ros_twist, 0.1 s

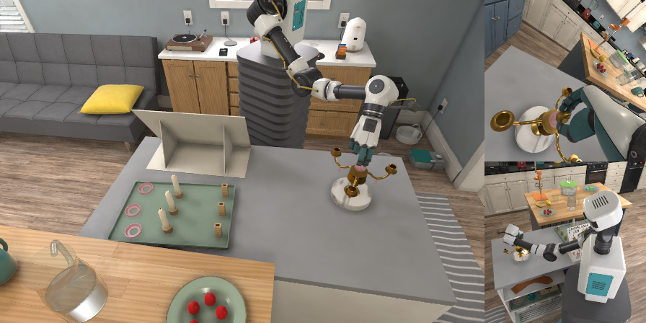R 598 -385 183, 0 0 -100, 26 -97 0, 20, tips 15 30 124, 24 64 125, 6 65 125, -10 41 57, -21 41 52. Base. Camera 753 -1139 798, -50 54 -68, 75 66 -3

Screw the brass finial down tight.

twist: {linear: {x: -0.001, y: 0.003, z: -0.003}, angular: {x: -0.02, y: -0.02, z: -1.16}}
gripper: {position: 0.005}
thumb: {thumb_x: 0.000, thumb_y: 0.000, thumb_z: 0.000}
index: {index_x: 0.000, index_y: 0.000, index_z: 0.000}
middle: {middle_x: 0.000, middle_y: 0.000, middle_z: 0.000}
ring: {ring_x: -0.004, ring_y: 0.005, ring_z: -0.009}
little: {little_x: 0.000, little_y: 0.000, little_z: 0.000}
cmd_vel: {linear: {x: 0.000, y: 0.000}, angular: {z: 0.00}}
